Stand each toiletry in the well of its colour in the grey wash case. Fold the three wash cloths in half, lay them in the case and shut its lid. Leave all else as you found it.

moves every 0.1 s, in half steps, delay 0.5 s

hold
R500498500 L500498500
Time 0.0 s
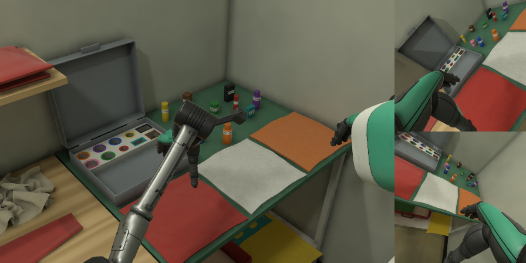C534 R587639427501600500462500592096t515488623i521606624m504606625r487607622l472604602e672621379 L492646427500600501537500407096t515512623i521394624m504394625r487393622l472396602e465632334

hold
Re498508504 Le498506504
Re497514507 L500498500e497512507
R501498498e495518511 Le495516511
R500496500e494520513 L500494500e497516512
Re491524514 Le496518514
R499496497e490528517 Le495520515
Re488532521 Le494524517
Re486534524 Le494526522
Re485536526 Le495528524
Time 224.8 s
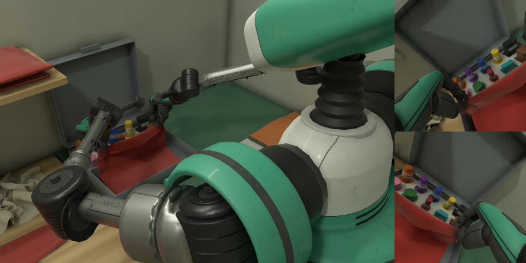C534 R469673511490599504431490572000t518543622i523557625m504553624r490543556l478542551e570601474 L430669478498599511563510423000t516465625i525451625m507449626r490457556l478458551e446617368

R518508475495500496500 L518512475495500496500
R518508475494500495500 L520510476494500495500e494498489
R516508475494500493500 L517512477494500495500e493496490
R516510476494500493500 L517512477494500495500
R516512476492500494500 L517516477492500494500
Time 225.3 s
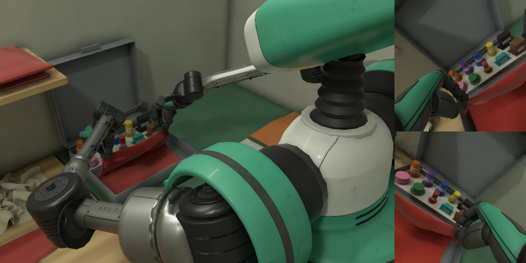C534 R473675505494600500431496572000t518543622i523557625m504553624r490543556l478542551e573601475 L434672472502600507564504423000t516465625i525451625m507449626r490457556l478458551e445619365

R516514479492500494500 L516516479492500494500
R515516478493500492500 L516518479492500494500
R515518478493500492500 L516520479493500492500
R512518479493498492500 L514520480491500491500
R514520480493500492500 L513520482490500493500
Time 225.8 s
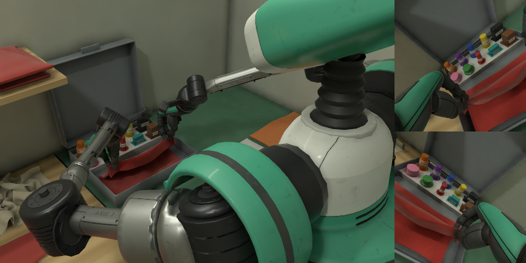C534 R477677499499600495431503572000t518543622i523557625m504553624r490543556l478542551e575600475 L439675466506600502564498423000t516465625i525452625m507449626r490457556l478458551e443619361

R512524484492500494500 L511524485492500494500
R511526485495500496500 L510528487
R505526494502500501500 L505528494502500501500
R498526499506500505500e496506498 L498528499506500505500
R496522505511500510500 L493522506511500510500
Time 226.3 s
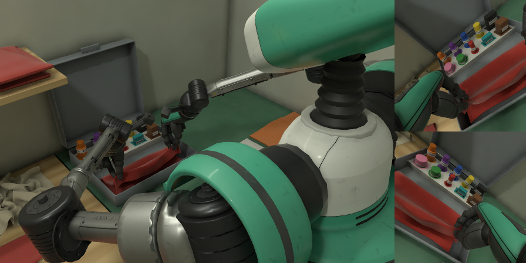C534 R481682493505599488431512571000t518543622i523557625m504553624r490543556l478542551e576601475 L443680460512599494563488424000t516465625i525452625m507449626r490457556l478458551e443621359

R492514507512500512500 L493518506513500510500
R494510508512500512500 L495512506513500510500
R494508508510500511500 L497510505511500510500
R497504505507500508500 L498510504508500506500
R498504504505500504500 L496506503506500505500
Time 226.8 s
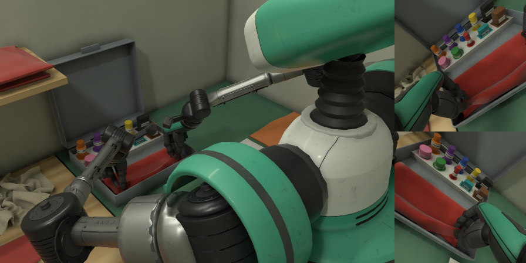C534 R483689491505599488431512572000t518543622i523557625m504553624r490543556l478542551e576603475 L444687459512599495563488424000t516465625i525452625m507449626r490457556l478458551e444623358

hold
R498502499502500501500
hold
R500500500
hold
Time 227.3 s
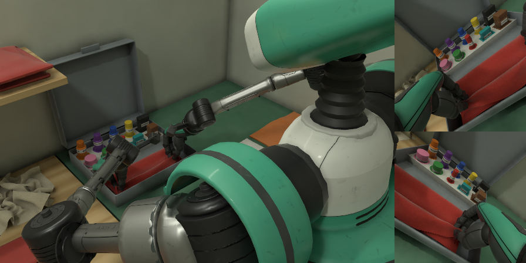C534 R481691493496600497431500572000t518543622i523557625m504553624r490543556l478542551e577606475 L443690461504600504564501423000t516465625i525452625m507449626r490457556l478458551e444626356

R499500502t500516492i499489495m501494496r500499502l500499501 Lt502473488i496508496m498510493r500501502l500501501
Rt498497499i501502499m502507500r500496504l501497503 Lt500493496i500491501m499495497r500501504l501502505
Rt497484502i501511500m502515502r500498508l501498507 Lt500508499i500484501m500484500r500503507l500501506
Rt497481502i500512500m501516502r500499507 Lt500512500i500483501m501483500r500502508l500502507
Rt497481502l500500504 Lt500515501i499484499m500486500l500501504
Rt499487501i500503500m500504500r500500502 Lt500511501i499493499m500495500r500500502l501501503
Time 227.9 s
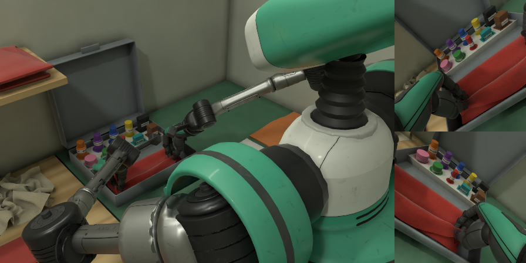C534 R481691493495600498431498572000t518543622i523557625m504553624r490543556l478542551e577606475 L443690461503600505564502423000t516465625i525452625m507449626r490457556l478458551e444626356

Rt500497500l500500502 Lt500504500i499498499r500500501
Rt501503500m500499500r500500501l500500501 Lt500499500i500501500m500501500
Ri500501500 Lt500497500m500501500
Rt501508499i500498499m500498499r500500499l500500499
R500500500t501512498i499495499m500495498r500500497l500500497 L499500502t500494499i500502499m500503499r500500499l500500499
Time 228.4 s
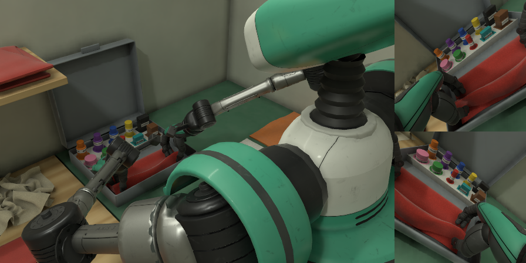C534 R481691493496600498431498572031t515523624i524569625m506569625r490540565l479539558e577606475 L443690461503600505564502423030t515476624i524431626m506430625r490460565l478461559e444626356

R499500502t501513497i499494499m500495498l501500497 Lt500490498i499504499m500505499r500500497l500500497
Rt500508498r500500497 Ll501500497
Rt500501500i500499500m500498500r500500497l501501498 Lt500496499i500502500r500500497
Rt499497501m500500501l500500498 Lt500500501r500500497l501500497
R500500500t499495502i501501501r500500497l500500498 Lt500502501
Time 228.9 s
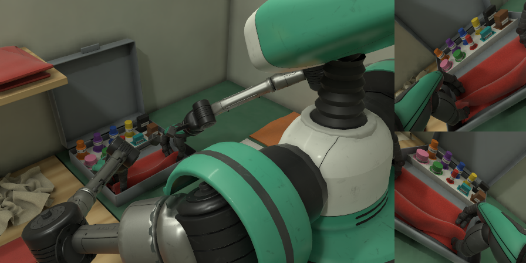C534 R481691493496600498431498572026t515527624i524568625m506568625r490540565l479539559e577606475 L443690461503600505564502423030t515476624i524431625m506431625r490460566l479461560e444626356

Rm500501501r500501498l500501498 Lt500502501m500500501r499499498l500499499
Rt500497501r500501500l500501500 Lr499499500l499499500
Rm500500501l500500501 Lt500501500r500499501l500499501
Rr500500502l500499502 Li500500501r500500502l500500502
Rt500499500r500500503l500499502 Lt500501500r500500502
